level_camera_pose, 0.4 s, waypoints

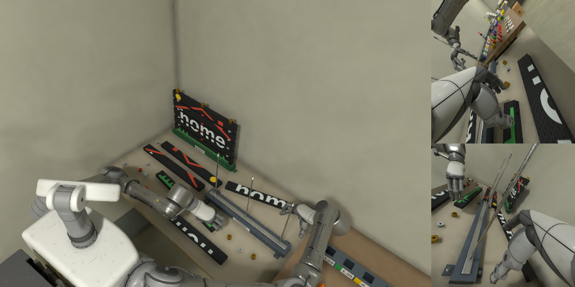R 372 1133 740, -21 97 12, -49 -21 84, 104, tips 9 -10 133, 25 108 136, 7 113 135, -11 43 71. L 24 1209 775, 20 95 22, -90 9 44, 64, tips 12 -11 134, 25 -92 136, 6 -91 136, -11 -91 132. Base. Camera 1270, 3 68 74, 100 -4 0
R593783435479597512451479584104t500500500i500500500m500500500r500500500 L506802444520595522410509544064t500500500i500500500m500500500r500500500 B500500500

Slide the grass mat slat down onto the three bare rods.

R593783435479597512451479584103i500505498 L496801459511598519401509509052t500493499i500504500m500503499r500502500
